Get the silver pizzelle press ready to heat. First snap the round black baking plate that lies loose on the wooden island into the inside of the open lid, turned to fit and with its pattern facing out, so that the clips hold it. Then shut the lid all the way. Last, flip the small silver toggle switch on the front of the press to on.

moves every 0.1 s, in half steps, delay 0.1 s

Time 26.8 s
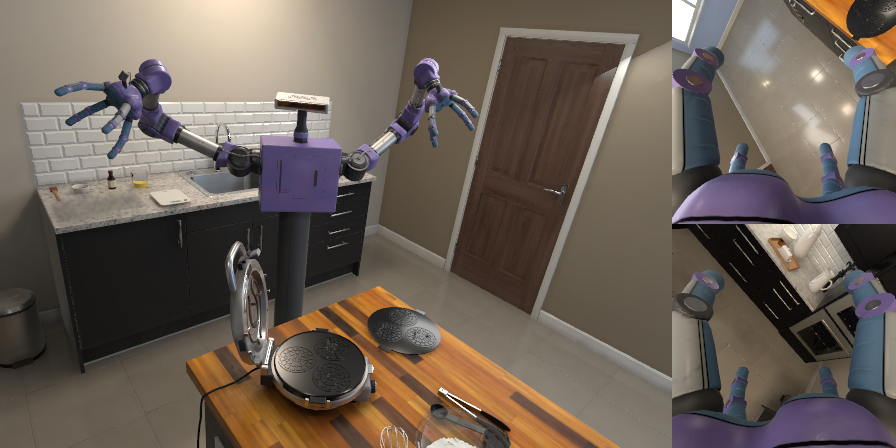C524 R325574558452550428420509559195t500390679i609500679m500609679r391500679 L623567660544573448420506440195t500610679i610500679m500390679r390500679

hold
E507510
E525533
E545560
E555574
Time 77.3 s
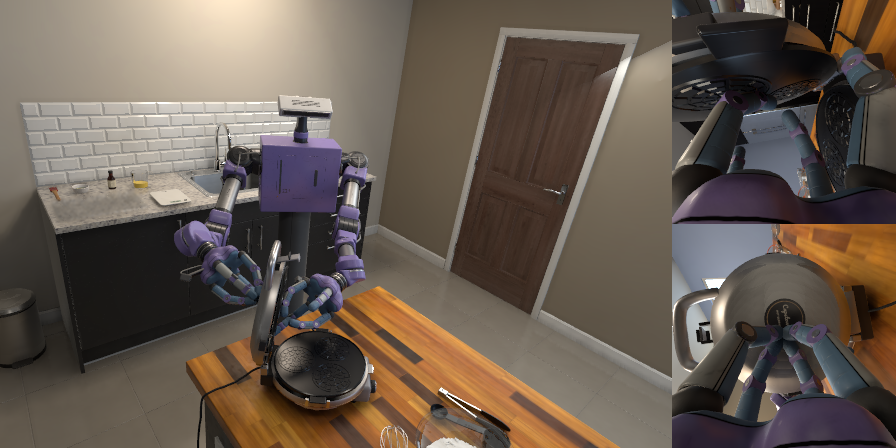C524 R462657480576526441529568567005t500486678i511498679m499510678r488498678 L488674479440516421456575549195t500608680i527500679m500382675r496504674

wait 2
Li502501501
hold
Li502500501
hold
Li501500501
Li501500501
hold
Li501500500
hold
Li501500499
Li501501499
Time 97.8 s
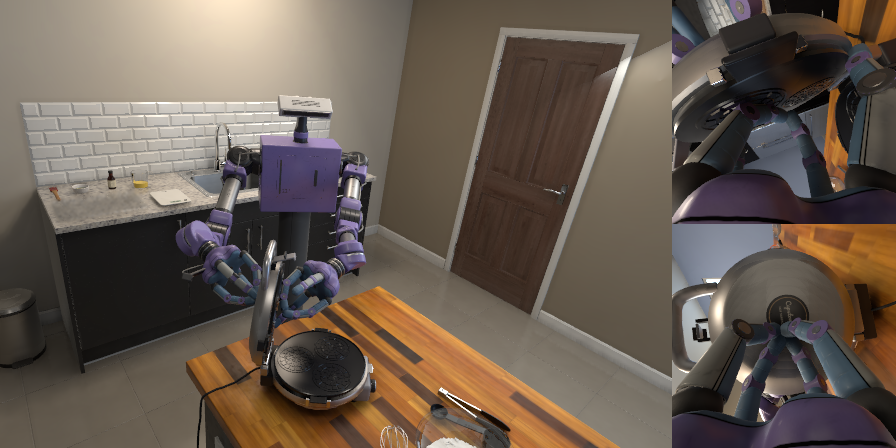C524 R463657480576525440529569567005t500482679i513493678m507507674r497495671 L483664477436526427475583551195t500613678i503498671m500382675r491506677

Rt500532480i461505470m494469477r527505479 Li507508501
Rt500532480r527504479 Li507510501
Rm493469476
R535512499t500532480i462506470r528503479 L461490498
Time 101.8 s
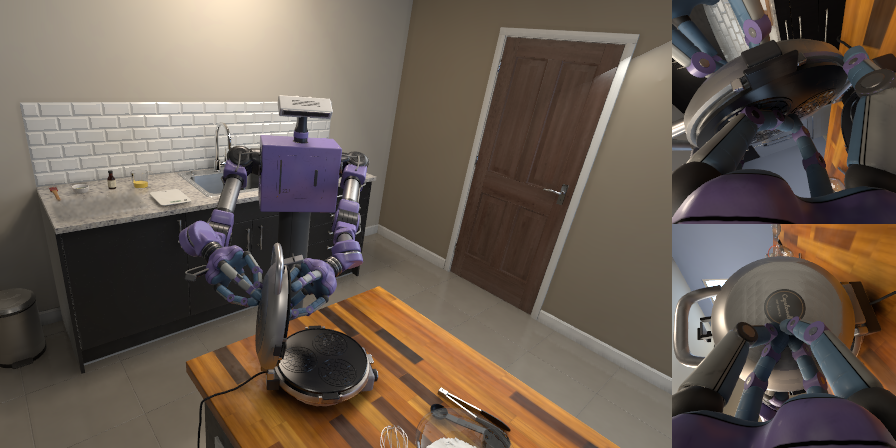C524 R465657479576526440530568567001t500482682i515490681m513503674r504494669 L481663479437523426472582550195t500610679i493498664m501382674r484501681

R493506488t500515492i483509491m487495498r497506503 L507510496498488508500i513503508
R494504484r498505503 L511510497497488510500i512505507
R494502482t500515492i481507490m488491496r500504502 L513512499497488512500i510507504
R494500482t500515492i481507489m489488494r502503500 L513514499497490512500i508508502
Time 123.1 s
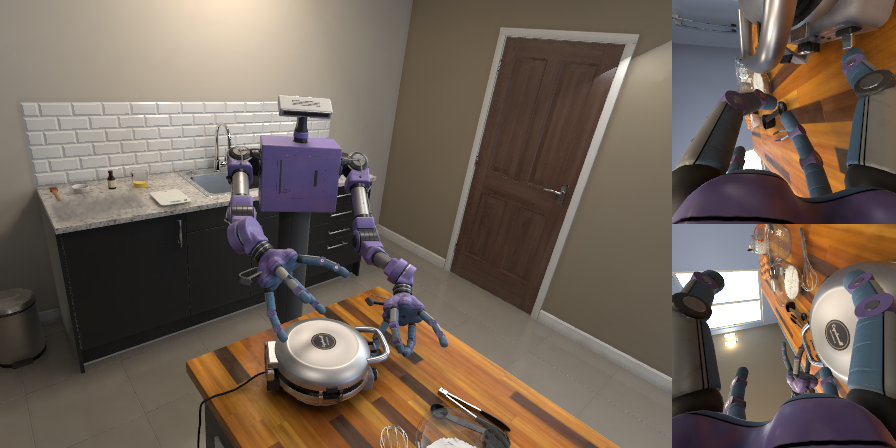C524 R504653469575539446520565574195t500391679i610500679m500610679r391499679 L569698486497542409422555528195t500608680i527500679m500383675r495501676

R572544501 L495512503501498504500
R547548502 L487506501
R521544499 L486502498499498502500
R504536499 L486502498
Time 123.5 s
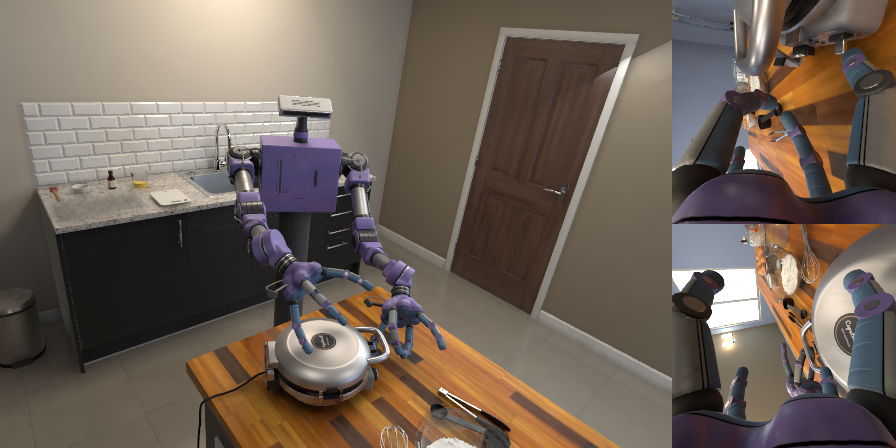C524 R518662470574540446519565574195t500391679i610500679m500610679r391500679 L568700487497542409420553527195t500608680i527500679m500383675r495501676

R496520499
R498514499
Ri503503498
hold
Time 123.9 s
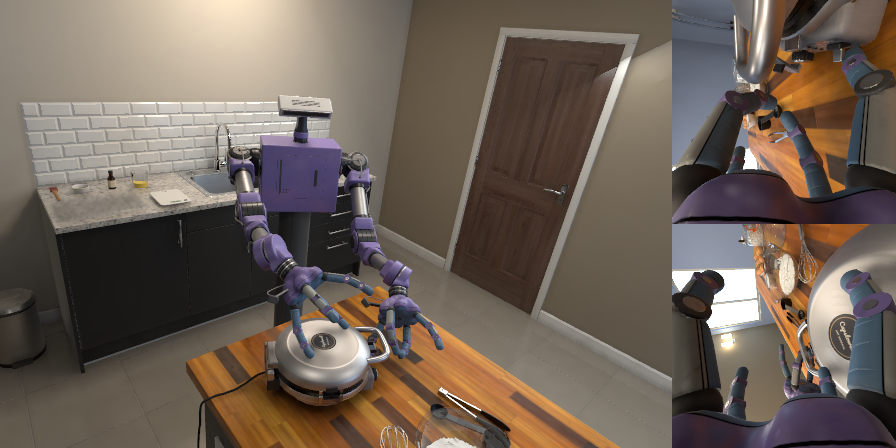C524 R518665470574539446519565574195t500391679i607497680m498608679r391500679 L567700487497542409420553527195t500608680i527500679m500383675r495501676

Ri504504498m504503499
R498514499i504505499 L500498500
R498518499i505505499m505504499 L499494502
R499520498i505506498 L498492501
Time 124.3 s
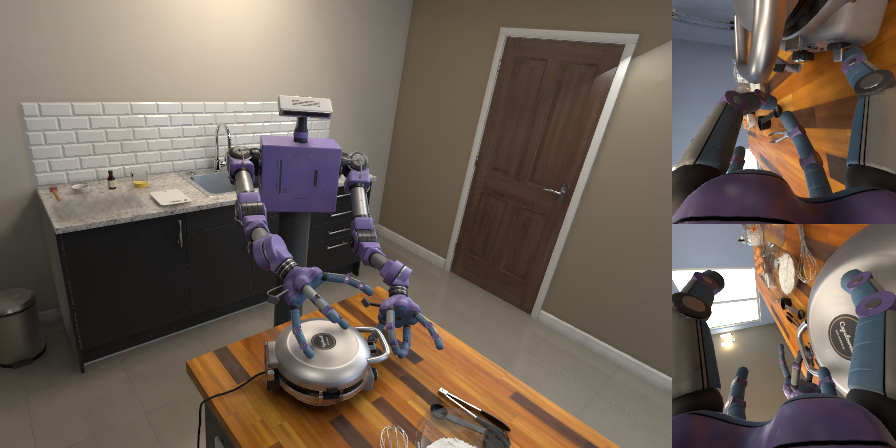C524 R518665470575539446519565574195t500391679i607497679m497607680r391500679 L567700487497542409420553527195t500608680i527500679m500383675r495501676

R501522498m506505498 L498490499
R501524498i507507498m507505498 L497488497
R501524498m508506497 L497486497
Ri508508497 L497484497
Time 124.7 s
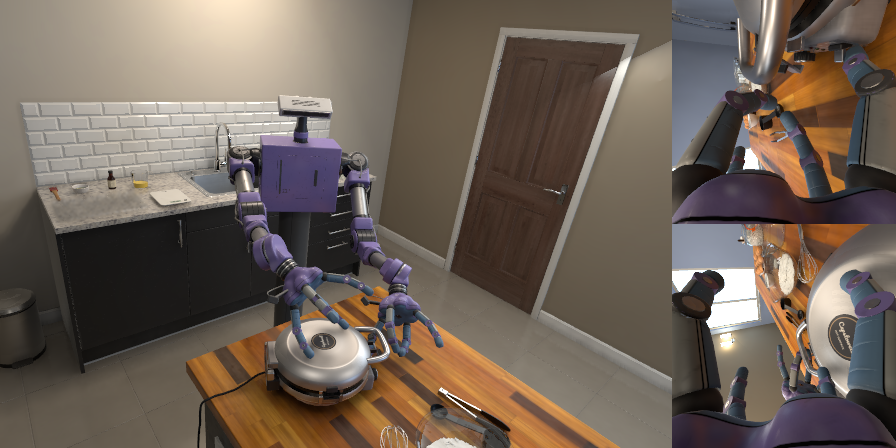C524 R518665470574540446519565574195t500391679i607497680m497607680r391500679 L566699487498542409421554527195t500610679i527500679m500383675r495501676

Ri509509496m509507497 L497484497
hold
Ri510510496m510507497
Rm510508497
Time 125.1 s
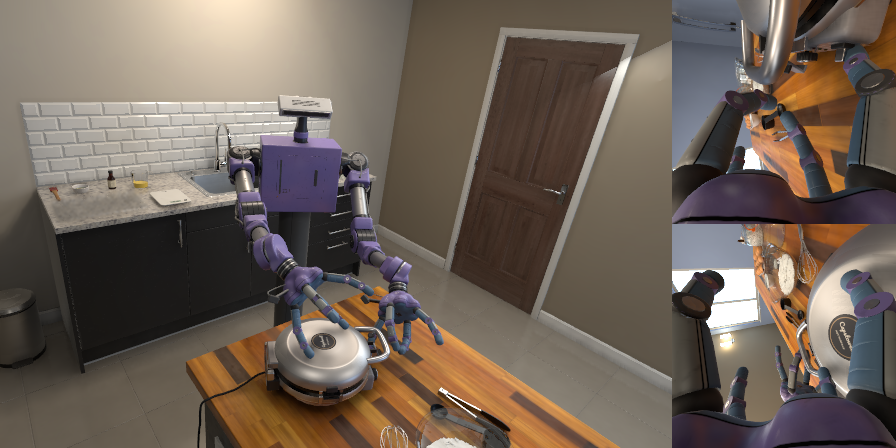C524 R518665470574540446519565574195t500391679i607498680m497608679r391500679 L566697487498542409421555528195t500610679i527500679m500383675r495501676

R498526499i510510496m511508497
Ri510510496
Ri510511496m511508497
Ri510511496m511509497
L500490494
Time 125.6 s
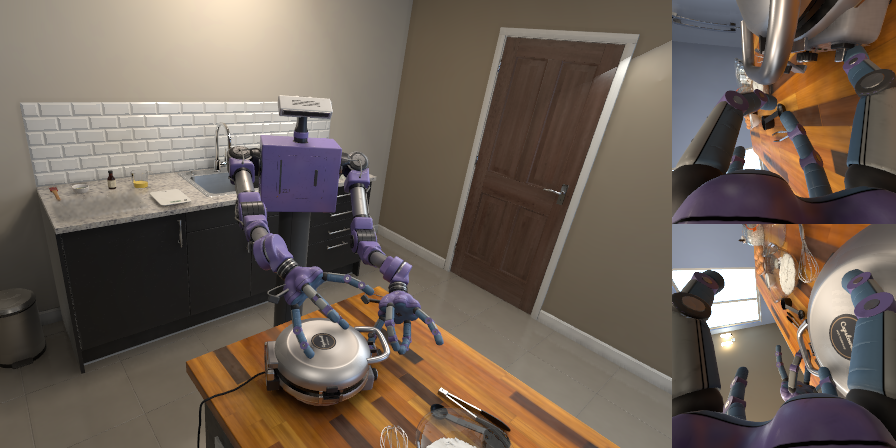C524 R518664470574539446519565574195t500391679i608498679m498608679r391500679 L566697487498542409421555528195t500610679i527500679m500383675r495501676

Ri511511495m512509496 L502488492
L502486492
Ri511512494m512510495 L502486492
L502488494
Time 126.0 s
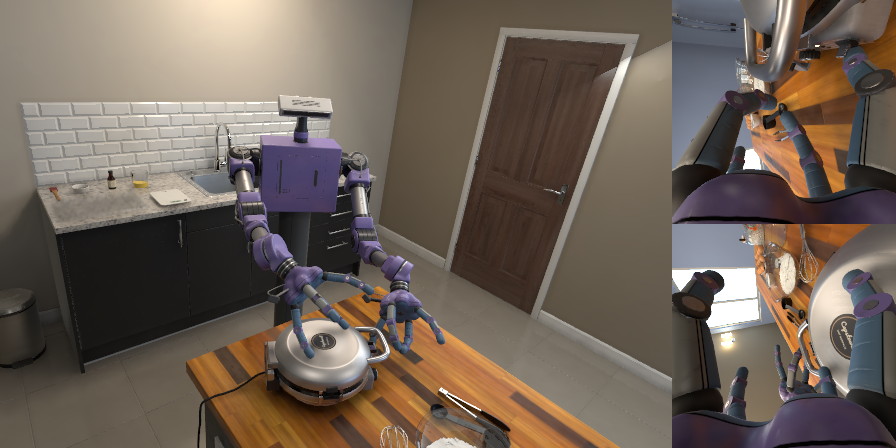C524 R518664470575539446519565574195t500391679i609499679m499608680r391500679 L567696487497543410422555528195t500609679i527500679m500383675r495501676

L500486494
Ri511512495m512510495
hold
hold
R496512499m512510495 L512496501
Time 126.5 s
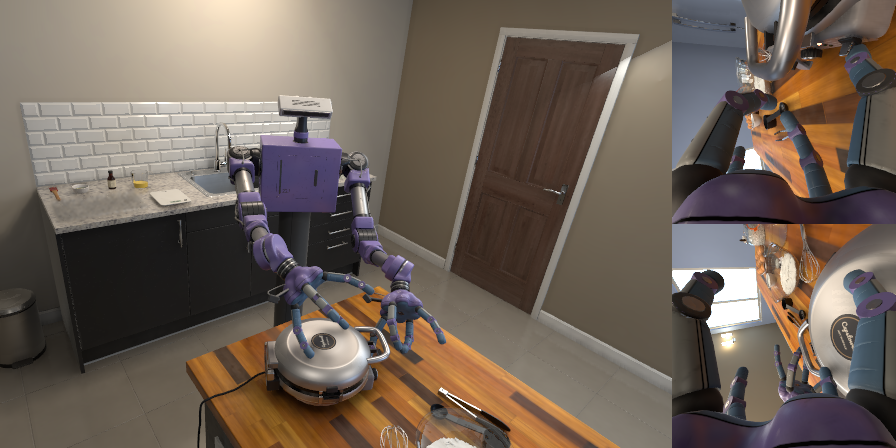C524 R518664470575539446519565573195t500391678i610499679m499609679r391500679 L568695486498543410422556528195t500612678i527500679m500383675r495501676

R496494499 L529502508
R489468503 L550498524
R481452507i507507496m507507497 L555494533
R484460506i498496501m495498501 L537492524
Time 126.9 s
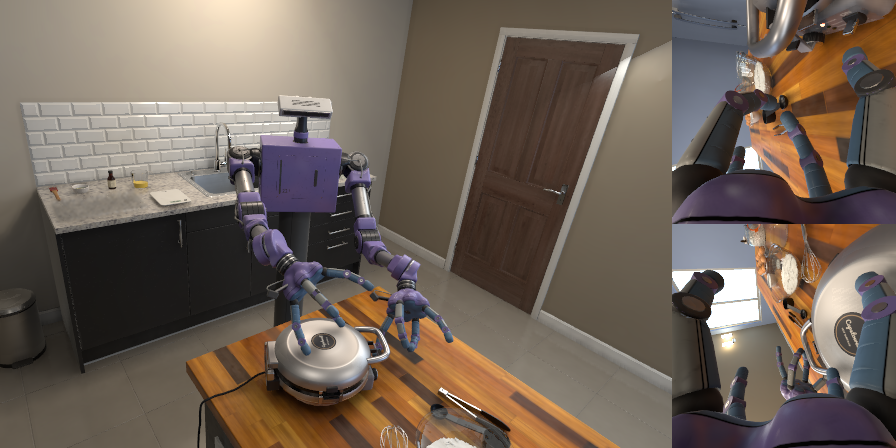C524 R517660470574539446519565574195t500391678i618510675m511618675r391500679 L575695490498542409420554527195t500609680i527500679m500383675r495501676

R495484503i492491504m490493504 L514498510
Ri492490504m490492504
Ri494494503m494494503 L500500500
hold
